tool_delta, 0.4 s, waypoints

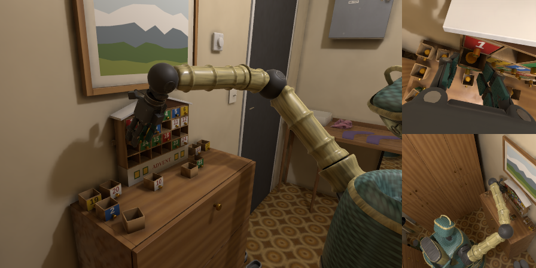R -197 272 772, -40 87 30, 59 -1 81, 49. Camera 468, 1 32 95, 100 -3 0

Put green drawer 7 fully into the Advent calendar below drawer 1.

R505500502500500500488
